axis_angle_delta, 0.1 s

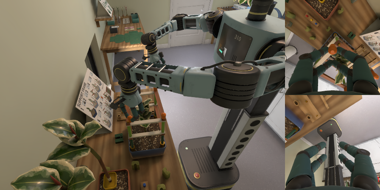R 368 -263 291, -32 17 -93, -51 -86 2, 31, tips 18 -23 131, 19 24 131, -19 24 131, -19 -23 131. L 577 151 354, 0 0 -100, 64 -77 0, 15, tips 19 15 130, 19 -15 130, -19 -5 127, -19 5 127. Base. Camera 564 592 834, -6 -76 -65, -99 12 -6

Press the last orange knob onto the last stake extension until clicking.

right position: 0.0 0.0 0.0; index: 0.0 0.0 0.0; middle: 0.0 0.0 0.0; ring: 0.0 0.0 0.0
left position: -0.1 0.0 -0.1; gripper: 0.0; thumb: 0.0 -2.4 -1.1; index: 0.0 3.7 -2.4; middle: 0.0 2.6 -1.9; ring: 0.0 -2.6 -1.9
base: 0.0 0.0 0.0
